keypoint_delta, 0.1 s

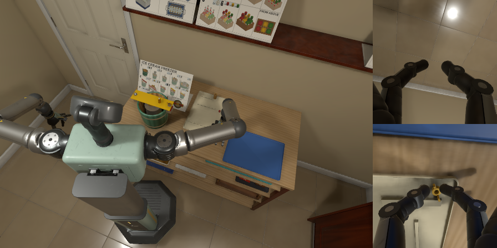R 283 1292 731, -2 100 -8, -20 -8 -98, 13, tips 0 -16 145, 23 103 129, 0 15 147, -23 103 129. L -848 1274 753, -1 100 1, -16 1 -99, 19, tips 0 19 145, 23 -102 129, 0 -17 147, -23 -103 129. Base. Camera 1327, 2 85 53, 100 -3 0

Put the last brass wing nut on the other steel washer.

R500505500500500504498500495t500500500i500500500m500500500r500500500 L500500500499500496501500504t500500500i500500501m500500500r500499499 B500500500
